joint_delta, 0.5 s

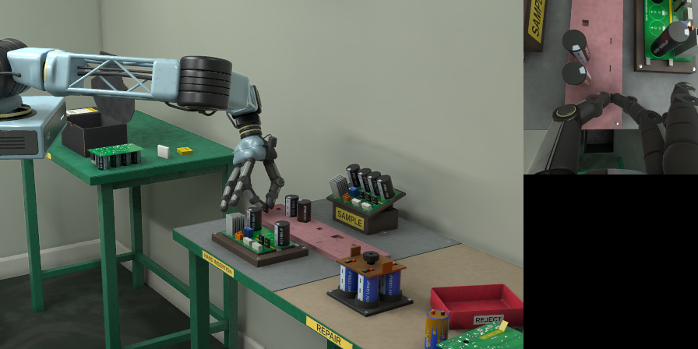R joints 23 90 74 104 72 -100 54, 692 154 51, 17 -45 -88, -89 -46 6, 1, tips 0 -13 176, 30 111 168, 0 11 179, -30 109 169. Torso joints 592. Base. Camera 537 -2034 748, 6 96 -27, 100 -7 0

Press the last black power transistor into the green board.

R539427476545550543500499t500504499i500504497m500493498r500499500 B500500500
